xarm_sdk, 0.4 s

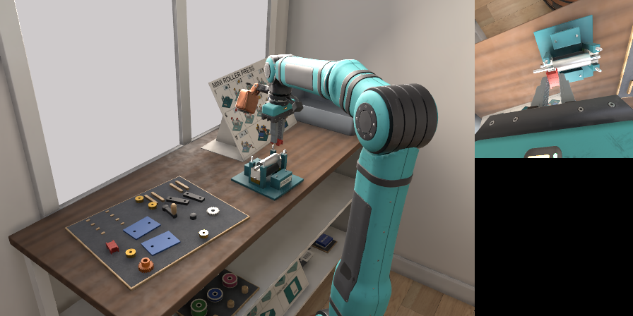R 399 -408 144, 0 0 -100, 32 95 0, 20. Camera 32 795 740, 34 -81 -47, -92 -39 2
arm.set_servo_cartesian([399.2, -407.8, 143.7, 179.8, -0.1, 161.4])
arm.set_gripper_position(157)

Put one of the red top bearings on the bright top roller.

arm.set_servo_cartesian([391.3, -416.3, 136.4, 180.2, -0.3, 161.8])
arm.set_gripper_position(4)
